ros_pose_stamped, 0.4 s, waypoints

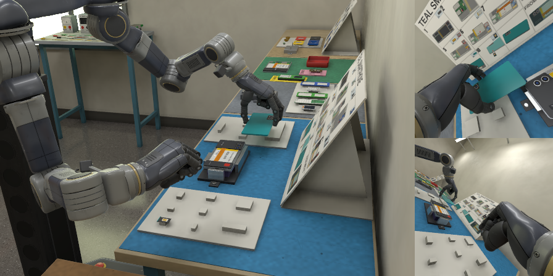R 478 -209 120, 42 64 -64, 36 53 77, 0, tips 21 44 80, 18 48 125, 6 43 75, -10 40 66, -22 39 60. L 534 215 71, 4 2 -100, -100 0 -4, 70, tips 15 -5 124, 24 -90 125, 6 -90 125, -9 -41 58, -20 -39 54. Base. Camera 749 -922 528, -29 87 -40, 95 30 -4
right_pose: {position: {x: 0.4777, y: -0.2093, z: 0.1199}, orientation: {x: 0.264, y: 0.867, z: 0.406, w: 0.121}}
right_gripper: {position: 0.0000}
right_thumb: {thumb_x: 0.0208, thumb_y: 0.0443, thumb_z: 0.0801}
right_index: {index_x: 0.0176, index_y: 0.0480, index_z: 0.1247}
right_middle: {middle_x: 0.0058, middle_y: 0.0431, middle_z: 0.0746}
right_ring: {ring_x: -0.0097, ring_y: 0.0397, ring_z: 0.0664}
right_little: {little_x: -0.0218, little_y: 0.0390, little_z: 0.0596}
left_pose: {position: {x: 0.5340, y: 0.2145, z: 0.0712}, orientation: {x: -0.707, y: 0.707, z: -0.007, w: 0.019}}
left_gripper: {position: 0.0698}
left_thumb: {thumb_x: 0.0150, thumb_y: -0.0053, thumb_z: 0.1241}
left_index: {index_x: 0.0237, index_y: -0.0900, index_z: 0.1252}
left_middle: {middle_x: 0.0062, middle_y: -0.0900, middle_z: 0.1253}
left_ring: {ring_x: -0.0093, ring_y: -0.0406, ring_z: 0.0576}
left_little: {little_x: -0.0204, little_y: -0.0386, little_z: 0.0539}
base: {forward: 0.0000, left: 0.0000, turn_left: 0.000}

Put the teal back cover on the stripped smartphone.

right_pose: {position: {x: 0.4776, y: -0.2093, z: 0.1203}, orientation: {x: 0.264, y: 0.867, z: 0.406, w: 0.121}}
right_thumb: {thumb_x: 0.0208, thumb_y: 0.0444, thumb_z: 0.0801}
right_index: {index_x: 0.0172, index_y: 0.0487, index_z: 0.1245}
right_middle: {middle_x: 0.0058, middle_y: 0.0431, middle_z: 0.0745}
right_ring: {ring_x: -0.0097, ring_y: 0.0397, ring_z: 0.0663}
right_little: {little_x: -0.0218, little_y: 0.0390, little_z: 0.0595}
left_pose: {position: {x: 0.4901, y: 0.1072, z: 0.0707}, orientation: {x: -0.703, y: 0.710, z: -0.007, w: 0.030}}
left_gripper: {position: 0.0552}
left_thumb: {thumb_x: 0.0152, thumb_y: -0.0153, thumb_z: 0.1241}
left_index: {index_x: 0.0234, index_y: -0.0858, index_z: 0.1259}
left_middle: {middle_x: 0.0061, middle_y: -0.0846, middle_z: 0.1247}
left_ring: {ring_x: -0.0095, ring_y: -0.0408, ring_z: 0.0572}
left_little: {little_x: -0.0198, little_y: -0.0385, little_z: 0.0542}
